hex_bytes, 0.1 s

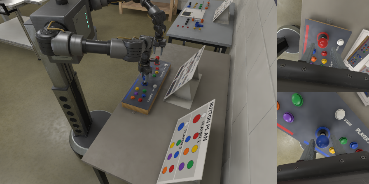R 38 797 943, 0 100 0, 49 0 -87, 46. L 150 751 1201, 0 100 0, 93 0 -37, 46. Base. Camera 907, -1 70 71, 100 1 0

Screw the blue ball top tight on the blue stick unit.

8008037FA8027FE6BD949800800800800800800942800800800
